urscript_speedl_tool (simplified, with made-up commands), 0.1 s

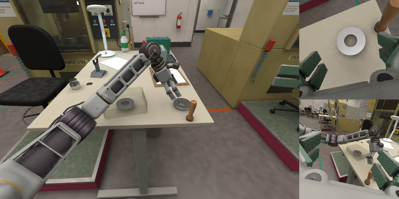R 284 131 233, -92 7 39, 39 14 91, 112. L 128 355 559, 55 83 -1, -2 0 -100, 112. Camera 1518, 0 59 81, 100 0 0

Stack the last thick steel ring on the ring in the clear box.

right: speedl(in_tool([0.000, 0.000, 0.000, 0.00, 0.00, 0.00]), a=5)
right: rq_move(0)
left: speedl(in_tool([0.037, -0.001, 0.111, -0.27, -0.01, 0.37]), a=5)
left: rq_move(0)
